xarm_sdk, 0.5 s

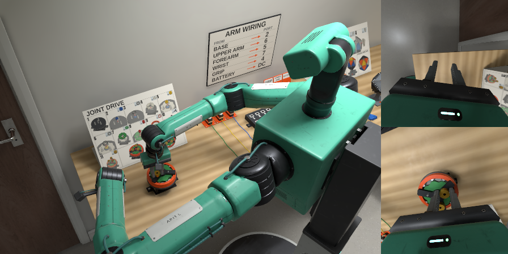R 509 234 910, 0 0 -100, 39 92 0, 25. L 509 504 945, 30 17 -94, 86 -48 18, 36. Base. Camera -191 769 1996, 50 -52 -69, -72 -70 1
right.set_servo_cartesian([509.4, 233.7, 909.8, -179.9, 0.3, 157.0])
right.set_gripper_position(192)
left.set_servo_cartesian([508.5, 503.6, 945.1, 169.2, -17.0, 63.7])
left.set_gripper_position(276)
base.move(0.0, 0.0, 0.0)

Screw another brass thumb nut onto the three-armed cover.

right.set_servo_cartesian([508.7, 236.3, 909.5, -180.1, -0.1, 93.1])
right.set_gripper_position(7)
left.set_servo_cartesian([508.6, 503.6, 945.0, 169.2, -17.0, 63.7])
